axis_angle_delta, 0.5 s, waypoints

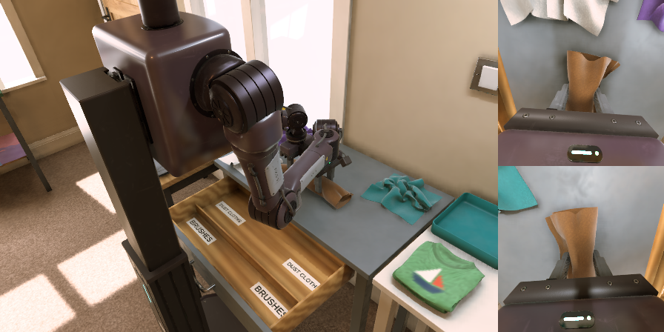R 455 -65 836, 0 0 -100, -100 1 0, 44. L 456 63 834, 0 0 -100, 100 1 0, 46. Base. Camera -245 -682 1613, 45 67 -59, 78 -61 -10

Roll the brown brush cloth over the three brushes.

right position: 0.0 0.0 -0.2; rotation: 0.10 0.72 0.68 0.5; gripper: 3.3
left position: 0.0 0.0 -0.1; rotation: -0.66 -0.23 -0.71 0.6; gripper: 4.1
base: 0.1 0.0 0.0
